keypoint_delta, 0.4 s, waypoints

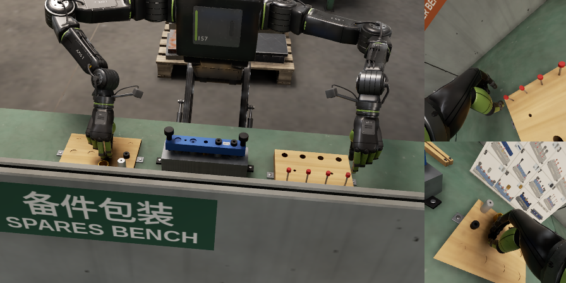R -281 1041 1069, 0 100 0, -8 0 -100, 13, tips 15 33 125, 23 61 125, 7 62 125, -10 41 61, -21 40 55. L 427 924 929, 0 100 -1, 8 1 100, 20, tips 15 -22 125, 15 -72 125, 6 -43 75, -10 -40 66, -22 -39 60. Base. Camera 1869, 3 68 73, 100 -4 0

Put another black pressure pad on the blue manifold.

R501493500499500487501500512t501508498i499496499m499496499r500500496l500501497 L500500500500500505499500496t500500500i499499500m500500500r500500499l501500500
